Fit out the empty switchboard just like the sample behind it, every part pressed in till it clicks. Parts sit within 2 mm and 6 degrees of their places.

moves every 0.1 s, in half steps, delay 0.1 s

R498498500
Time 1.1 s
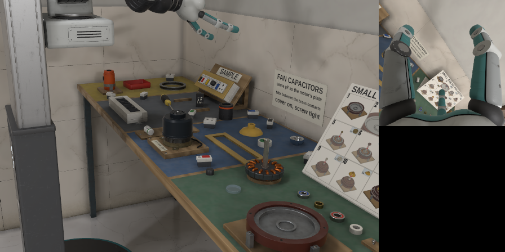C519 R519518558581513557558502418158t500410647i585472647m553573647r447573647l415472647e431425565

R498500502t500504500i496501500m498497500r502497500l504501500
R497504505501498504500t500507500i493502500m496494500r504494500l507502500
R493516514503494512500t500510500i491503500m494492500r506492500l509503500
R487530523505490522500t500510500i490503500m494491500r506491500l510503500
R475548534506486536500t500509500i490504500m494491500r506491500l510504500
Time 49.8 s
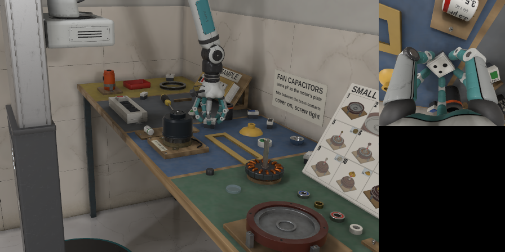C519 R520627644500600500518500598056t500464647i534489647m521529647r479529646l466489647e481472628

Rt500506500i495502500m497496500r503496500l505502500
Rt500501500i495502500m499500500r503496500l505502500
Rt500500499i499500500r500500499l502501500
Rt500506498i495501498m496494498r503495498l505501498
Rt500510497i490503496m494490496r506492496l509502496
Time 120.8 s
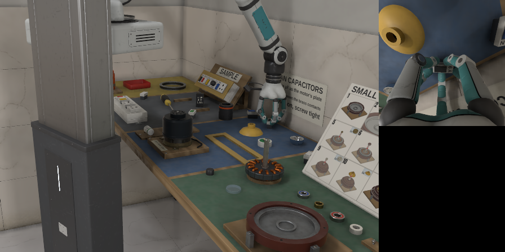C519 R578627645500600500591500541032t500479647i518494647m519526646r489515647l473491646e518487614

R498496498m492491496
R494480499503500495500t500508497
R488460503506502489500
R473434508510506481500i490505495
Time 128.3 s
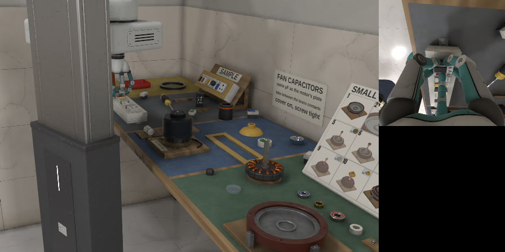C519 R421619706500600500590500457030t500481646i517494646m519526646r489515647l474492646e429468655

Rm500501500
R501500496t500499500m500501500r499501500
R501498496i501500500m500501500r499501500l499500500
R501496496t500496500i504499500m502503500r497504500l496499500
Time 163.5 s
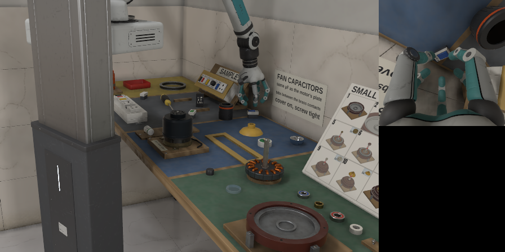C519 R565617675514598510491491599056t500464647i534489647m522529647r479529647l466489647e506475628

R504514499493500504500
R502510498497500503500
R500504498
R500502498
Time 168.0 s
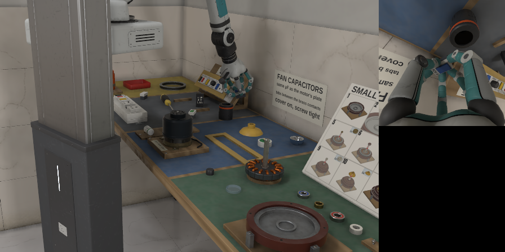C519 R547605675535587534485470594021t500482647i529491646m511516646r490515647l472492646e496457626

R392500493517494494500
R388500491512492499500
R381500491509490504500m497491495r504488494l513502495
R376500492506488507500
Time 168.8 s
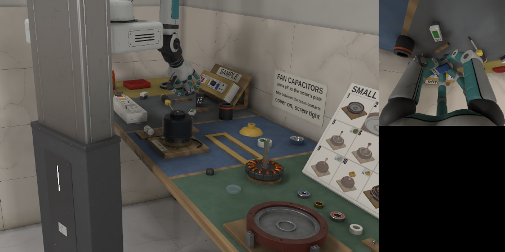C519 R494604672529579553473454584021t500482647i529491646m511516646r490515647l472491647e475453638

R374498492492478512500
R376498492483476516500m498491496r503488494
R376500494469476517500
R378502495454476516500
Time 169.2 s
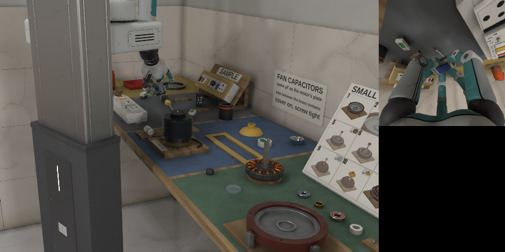C519 R465605671514584552464456582021t500482647i529491646m511516646r490515647l472491647e458450643

R405506498457482509500
R447510499468490503500
R469512500475494499500
R473512500477494499500
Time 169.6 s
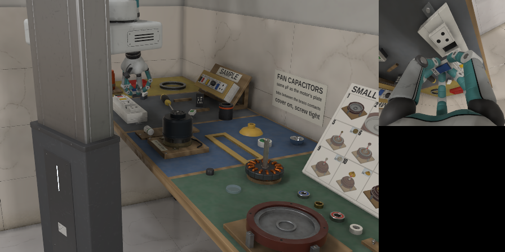C519 R445607670503596526455478587021t500482647i529491646m512516646r490515647l472491647e443445641

R479510498484496499500
R490508500491498498500
R498506498495500497500m499491497r502488495
R497506497495500497500
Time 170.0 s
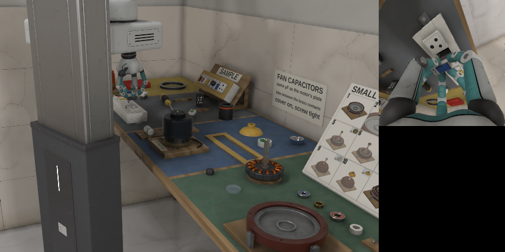C519 R440610670504599514452489587021t500482647i529491646m512516646r490515647l472491647e439447643

R498506498495500497500
R498506498495500495500
R497506497495500495500
R497506497495500497500
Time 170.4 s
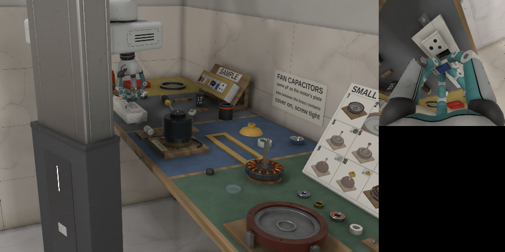C519 R440611670506599511452493588021t500482647i529491646m512516646r490515647l472491647e437449644

R499506496
hold
Rt500511494m499491496
hold
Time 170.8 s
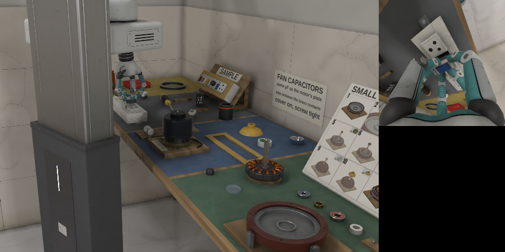C519 R439613669507599509452495588021t500482647i529491646m512516646r490515647l472491647e436450645

hold
R502504498500502498500
R499508496i486502494m500491496
R499514496
R501516496
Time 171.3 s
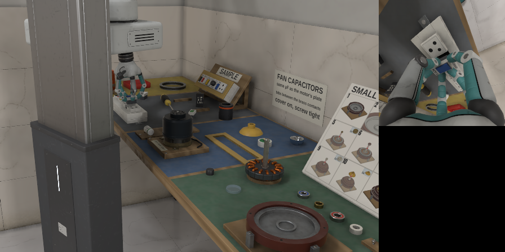C519 R439614670508599509453496588021t500482647i529491646m512516646r490515647l472491647e436451645

R501516496
R500510498
hold
R501500496
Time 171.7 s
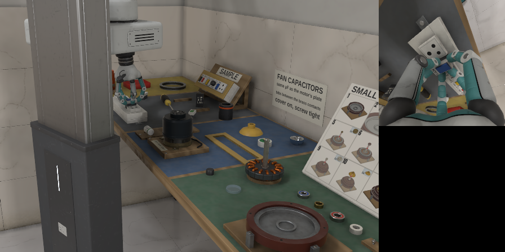C519 R439617670508599509453496588021t500482647i528491646m512516646r490515647l472491647e435454648

hold
hold
R499498496500502500500
hold
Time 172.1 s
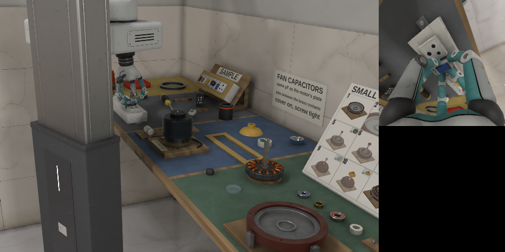C519 R439617669508599509453496588021t500482647i528491646m512516646r490515647l472491647e436454648

R500500498
R502504498
R501506496t500512494i487503495m500492497r501488495l513501495
R499508496
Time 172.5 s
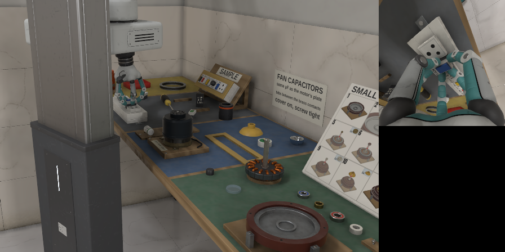C519 R439618670508599509454496588021t500482647i528491646m512516646r490515647l472491647e435455648

R499506496
R499506496
R500500498
R500498498
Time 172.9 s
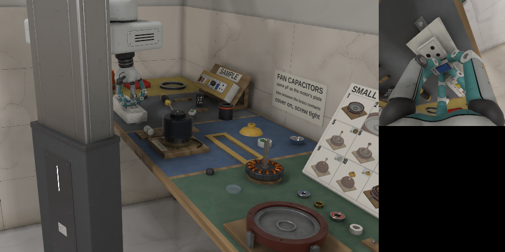C519 R439619669509599509454496588021t500482647i529491646m512516646r489515647l472491647e435456649

hold
hold
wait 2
Rt500507497i491502497m500495498r501493497l508501497
Rt500501500i498500500m500499500r500499500l501500500
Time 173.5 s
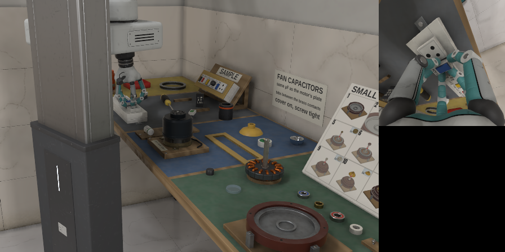C519 R439619669509599509454496588022t500482647i529491646m512516646r489515647l472491647e435456649

Rt500499500i501500500m500501500r499500500l499500500
Rm501501500r499500500
Rt500499500i501500500r499500500l500499500
R502498498500500502500t500499500m502501500r499501500l499499500
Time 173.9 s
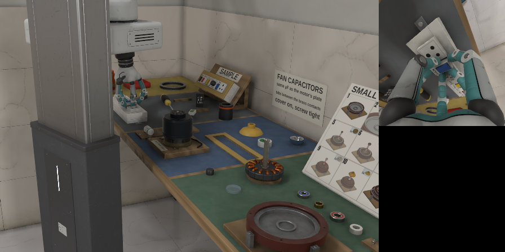C519 R439619669509599509454496588024t500481647i530491647m512518646r489516647l470491647e435456649

R502492498501500504500t500495500i504498500m503503500r497503500l496498500
R502484498501500506500t500488499i508497499m505506500r492509499l492497499
R502476500504502507500t500486499i510496499m506509500r491511499l491497499
R502472500504504507500t500486500i511496500m507510500r491511499l490496500
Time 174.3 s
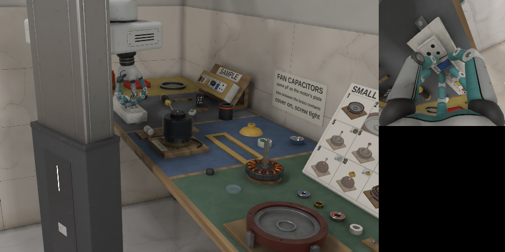C519 R439616670505599509454495589037t500473647i535489646m516521646r485521647l466489647e437454648

R502476500505504505500t500489500i511496500m507510500r493510500l489496500
R500486502507508505500t500489500i512496500m507510500r493510500l489496500
R499492504507510505500t500489500i512496500m507510500r493510500l488496500e503496495
R498492502507510505500t500489500i512496500m507510500r493510500l488496500e503494505
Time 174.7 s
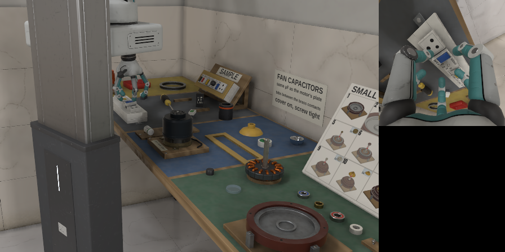C519 R439612671502599512459490590066t500458647i547484646m524532646r476533647l454485646e439450644

R500496508507510505500t500491500m506508500r494508500
R497502507508512507500t500495500i504499500l496499500
R497494515510520508500
R497492525512536510500i499501500l502501500
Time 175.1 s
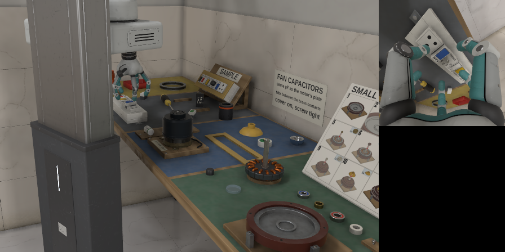C519 R439611673501599516465485593087t500448647i557481646m530541646r470541647l445482647e439449644

R498492531514542509500i498501500
R500494527512538510500i497501500l503501500
R500500520508528507500i497501500l503501500
R500510510505514503500i497501500l503501500
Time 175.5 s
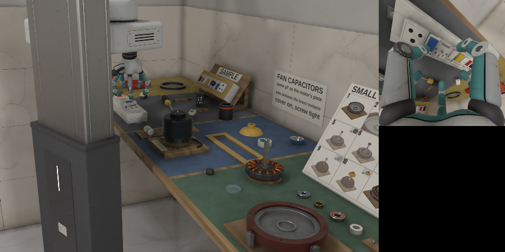C519 R439609679500597525494475597088t500448647i555482646m530542646r469542646l447483647e440449644

R500518502502506502500i497501500l503501500
R501522496i497501500l503501500
R501524496i497501500
R501528494
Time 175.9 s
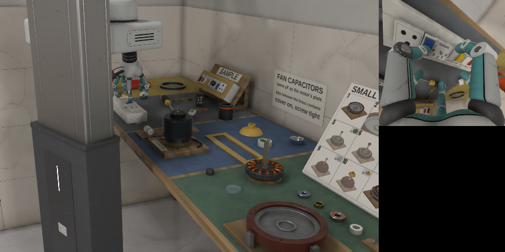C519 R439613680500597525499475597087t500449646i552483646m530542646r469542646l450484647e440452646

R499528494t500497501
R499534496t500494502i499500500
R500530498t500492503
R500528502t500487504
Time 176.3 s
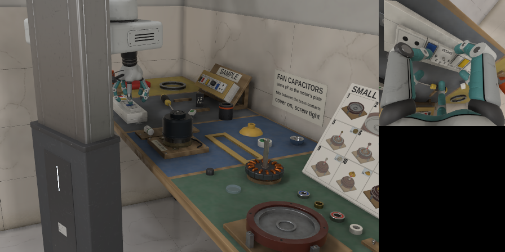C519 R439617679500597523499477597081t500458643i550484646m530542646r469542646l450484647e440455649

R499528504t500484505
Rt500481506
Rt500479506
Rt500476507
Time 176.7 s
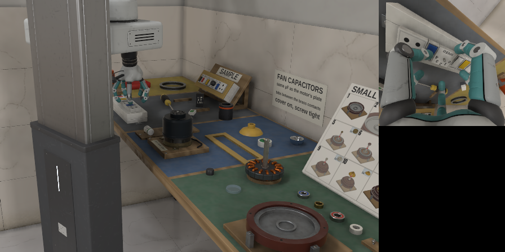C519 R439617678500598521498479598081t500459642i550484646m530542646r469542646l450484647e440456649

Rt500474506
R499518504t500473506
R500502502t500471505
R502472498515500501500t500472504
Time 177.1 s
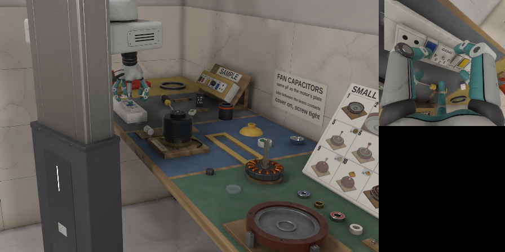C519 R439616680500598522498478598084t500453646i550484646m530542646r469542646l450484647e440455649

R502428491521500502500
R514406491531504500500t500499499
R536424486538508498500t500515498
R562456483538514498500t500504498i497501500m498498500r502498500l503501500
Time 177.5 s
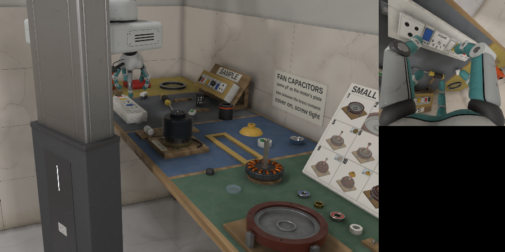C519 R441601679501593538500462593099t500432649i550484646m530542646r469542646l450484647e441444640

R591482478532522497500t500502498i494502500m496495500r504495500l506502500
R615496471523530495500t500501499i491503500m494492500r506492500l509503500
R626500459513532493500t500508500i489504500m493491500r507490500l511504500
R627500446503534495500t500511500i489504500m494491500r507491500l511504500
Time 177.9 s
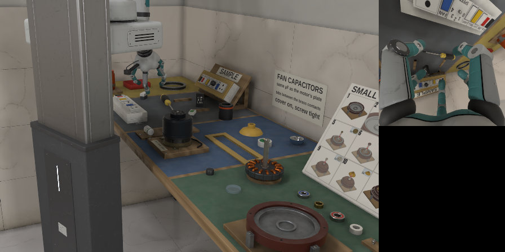C519 R463597675512583555515444581086t500438646i544486647m527537646r473537647l457486647e453443638

R624500439499536496500t500512500i495501500m497496500r503496500l505502500
R618498430497536497500t500512500i495501500m498496500r503496500l504501500
R612498421493536497500t500512500m499498500r501498500
R606498414490536500500t500511500
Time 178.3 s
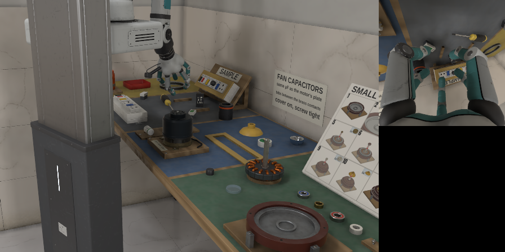C519 R490597661527583549534444575066t500452647i536488647m522530646r478530647l464489647e472444632

R601500407488536503500t500501500i498501500m498498500r501498500l503501500
R591500399487534505500t500503499i493503498m495494498r504494498l507502498
R582498394487534505500t500502500i500501500m499500500r501500500l501500500
R575498390489536506500t500505500i501500500m501501500r499501500l499500500
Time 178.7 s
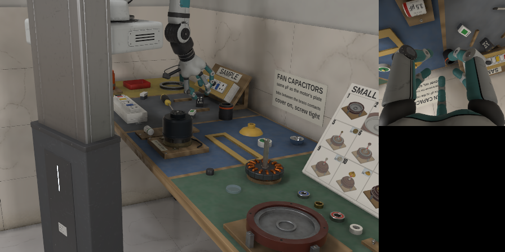C519 R512597640535587534554451568055t500459646i532490646m519527646r480527646l469490646e486441618

R565500384490536508500t500504500r498503501
R554498382490536508500t500501500i499500500m500499500r501499500l501500500
R546498380491536506500t500502500i501499500m501501500r499501500l499499500
R535498376493534508500
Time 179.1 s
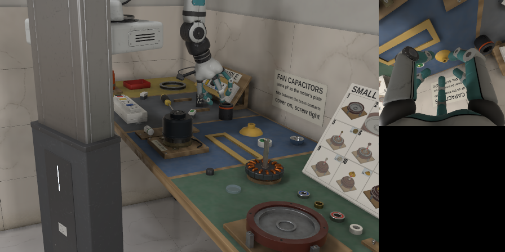C519 R525597614537591518574459554055t500463646i533490646m520528646r480528646l467489646e495439602

R524498374493534508500
R516498374493536508500l499500500
R506500376494534510500
R496500376496534509500
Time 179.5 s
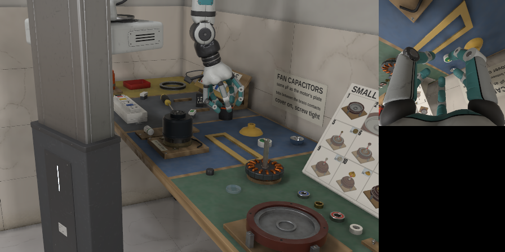C519 R530597586535593506587465534056t500464646i534489646m521529646r479529646l466489646e499437584

R488498378496536509500
R478498380496534509500
R469500384498534509500
R460510388497534505500
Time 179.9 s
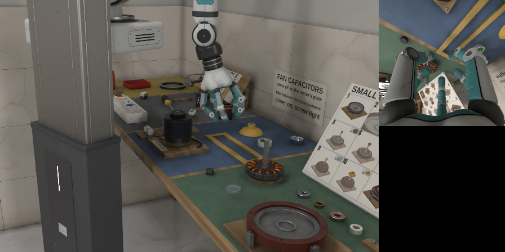C519 R527597559529596496595472511056t500464646i534489646m521529646r479529646l466489646e498436566

R453530398496532501500
R453548414495530495500
R459562433490524484500
R470558455488516482500
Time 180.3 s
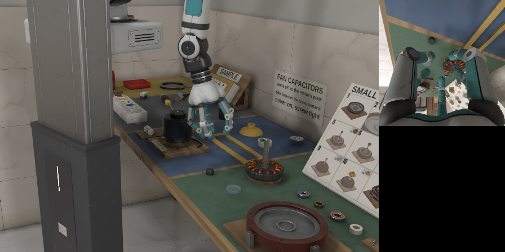C519 R517605538530595487594469489056t500464646i534489646m521529646r479529646l466489646e499442548

R481540478492508490500
R490520492495504495500
hold
hold
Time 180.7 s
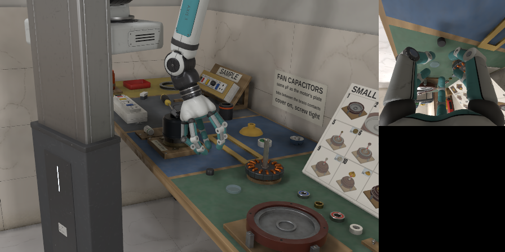C519 R514613533536591480591461485056t500464646i534489646m521529646r479529646l466489646e505455538

R500500502
hold
R500502502503500505500
R500508502507500513500
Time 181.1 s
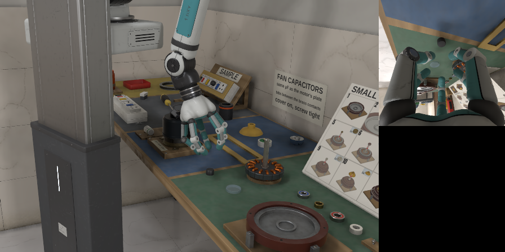C519 R514613533535592481591462485056t500464646i534489646m521529646r479529646l466489646e506455538

R505518503513500524500
R508534507523500538500
R510542508524500544500
R508540507518500535500
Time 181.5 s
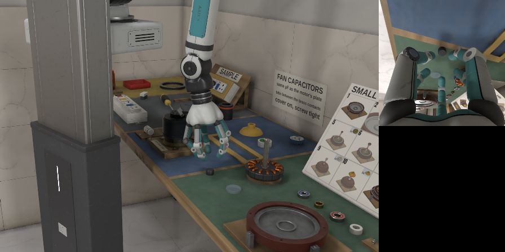C519 R514619535514599493597485482056t500464646i534489646m521529646r479529646l466489646e506455539

R503530503513500522500
R498516502
R498506500500500502500
hold
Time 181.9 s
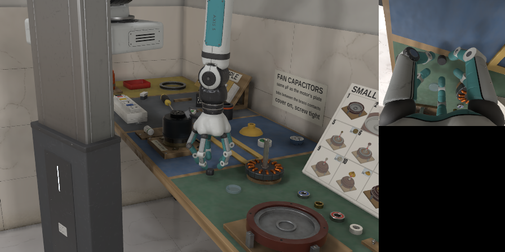C519 R515625536500600500598500481056t500464646i534489646m521529646r479529646l466489646e509460538

hold
hold
hold
R498498502
R497498505
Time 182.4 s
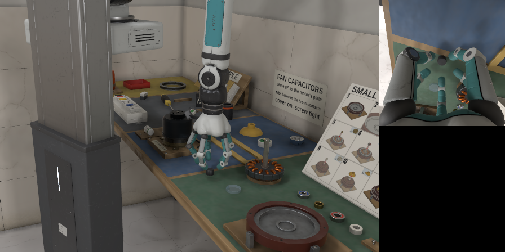C519 R515625535500600500598500481056t500464646i534489646m521529646r479529646l466489646e510461538

hold
hold
R498500500
hold
hold
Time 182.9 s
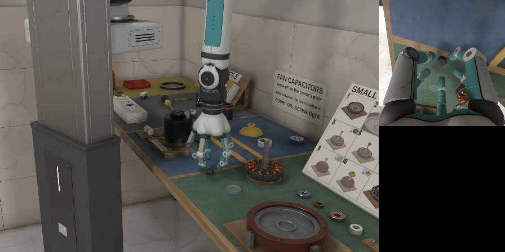C519 R515625536500600500598500481056t500464646i534489646m521529646r479529646l466489646e510461539

R498502500
R498506500t500502500i498501500m499499500r501498500l502501500
R498514502t500505500i496501500m498497500r503497500l504502500
R500520502r503497500
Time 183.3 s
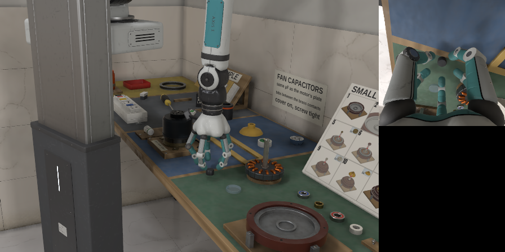C519 R515626536500600500598500481056t500465646i534489646m521529646r479529646l466489646e510461538

R500522500t500505500i496501500m498497500r503497500l504501500
R498518500t500504500i496502500m498497500r502496500l504501500
R498510500m498497500r502496500l504501500
R498504500i497501500m498497500
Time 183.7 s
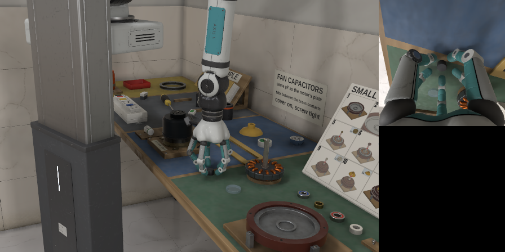C519 R515630536500600500598500481046t500471646i530490646m519526646r482525646l471491646e512466537

Rt500503499i496501499m498497499r503497499l504501499
Rt500500501i500500501m500501500r500500501l501500500
Rt500499500i500500501m499499500
Rm500500501r500501501
Rt500503500i498501500m499499501r502498500l502501501
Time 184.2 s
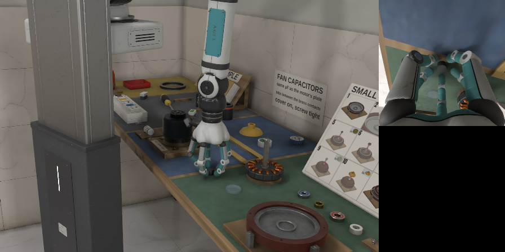C519 R515631536500600500598500481041t500472647i527491647m517523646r483523647l474492646e513467537

Rt500505500i494502499m498497500r504495499l504501500
R500500502m497496500
Rt500505500i495502500m497496500r503495500l505502500
Rt500505500i496501500m497496500r503496500l505502500
R498498500t500505500i496501500m497496500r503496500
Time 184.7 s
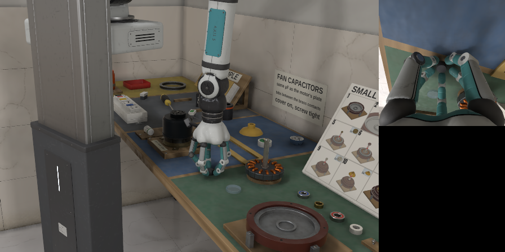C519 R515631536500600500598500481031t500477647i522493646m515520647r487519646l478493647e513467537

Rt500505500i495501500m497496500r503496500l505502500
Rt500505500i495502500m497496500r503496500l505502500
Rt500501500i495502500m497496500r500499500l505502500
Ri500500499m497495499l501500499
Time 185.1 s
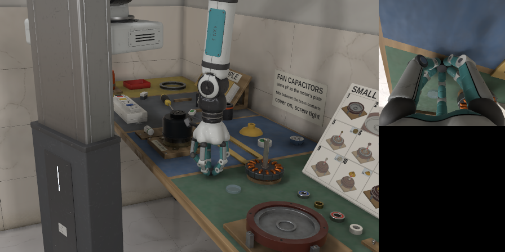C519 R515631536500600500598500481022t500482647i518494647m512516647r489516647l482495647e513467537

Rt500504498i495501497m497496497r503494497l506501497
Rt500508496i491503495m495493495r507490494l510503494
Rt500511494i487505493m493490493r509488492l514505492
Rt500510495r508489493
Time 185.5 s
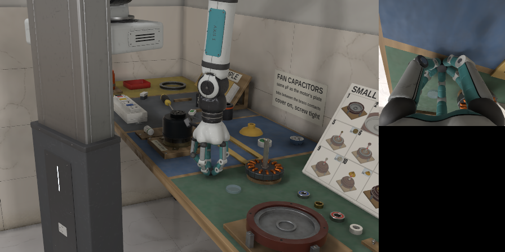C519 R515631536500600500598500481019t500483647i517494646m510514646r490514647l483494647e513467537

R498494502500500498500i488504494
R501480506496498493500
R505456515492494483500
R513418534488486472500
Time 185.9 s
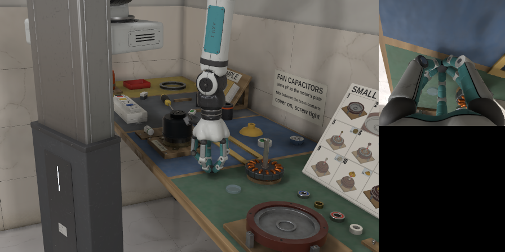C519 R515628537504600498598495483019t500484646i516494646m510514646r490515647l484495647e512465538

R524392556485478466500
R533390579487470470500
R537410596493464479500
R538448609497460488500
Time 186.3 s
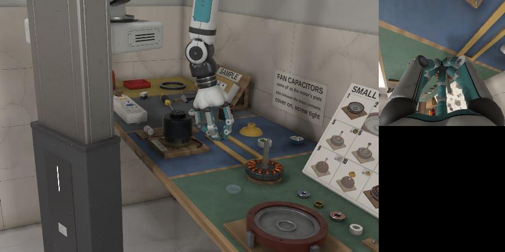C519 R522606550527596492596473502019t500484646i516494646m510514646r490515647l484495647e505446553

R533480614498458492500
R523496618500456492500
R514500620500456492500
R502500622500458492500
